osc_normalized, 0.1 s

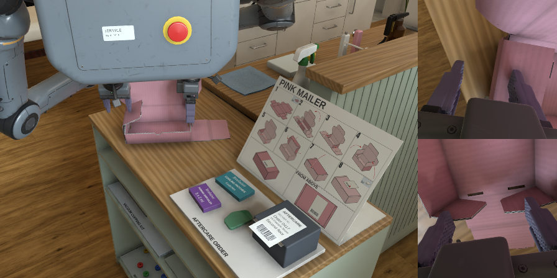R 467 -132 81, -6 5 -100, 99 -8 -7, 92. L 505 107 100, 39 -3 -92, -7 -100 0, 59. Base. Camera -750 -5 801, 82 -13 -56, -15 -99 1

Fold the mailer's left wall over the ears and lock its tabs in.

[0.019, -0.002, -0.009, -0.005, -0.031, -0.001, -0.30, 0.000, 0.000, 0.000, 0.000, 0.000, 0.000, -0.27, 0.000, 0.000, 0.000]
